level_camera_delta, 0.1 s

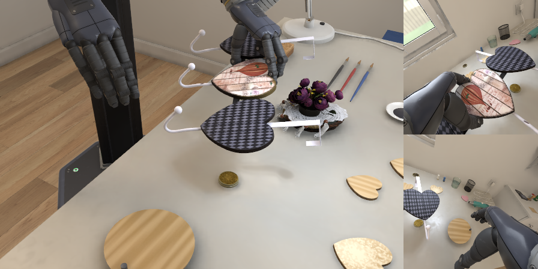R -130 324 557, 14 99 2, 52 -6 -85, 96, tips 15 -12 123, 21 106 124, 4 106 125, -13 107 122, -28 104 102. L 108 425 752, -2 97 -25, -75 15 64, 72, tips 15 -6 124, 24 -101 126, 5 -87 125, -10 -42 56, -22 -41 51. Camera 585, 0 61 79, 100 -1 0

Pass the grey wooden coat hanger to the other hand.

R530507503499485492500 L484497470499514502485t502468495i499517503m501512499r500500500l501500501
